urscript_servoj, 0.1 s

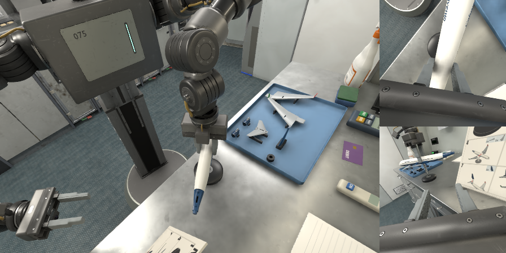R joints 75 75 -124 115 26 25 -118, 463 -276 113, 47 88 -11, 88 -47 0, 50. L joints 109 8 -113 94 -68 17 128, 528 75 124, 0 -1 -100, 73 68 0, 34. Torso joints 803. Base. Camera 807 -120 574, -61 33 -72, 57 81 -11
servoj([1.3097, 1.3123, -2.1609, 2.0042, 0.4542, 0.4368, -2.0508]) # right
rq_move(139) # right
servoj([1.8975, 0.1420, -1.9708, 1.6414, -1.1920, 0.2969, 2.2410]) # left
rq_move(176) # left
set_torso([0.803])
set_base([0.000, 0.000, 0.0000])

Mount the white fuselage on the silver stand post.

servoj([1.3083, 1.3122, -2.1614, 2.0040, 0.4557, 0.4377, -2.0521]) # right
servoj([1.8989, 0.1391, -1.9707, 1.6323, -1.1959, 0.3091, 2.2346]) # left
rq_move(255) # left
set_base([0.000, 0.000, 0.0003])
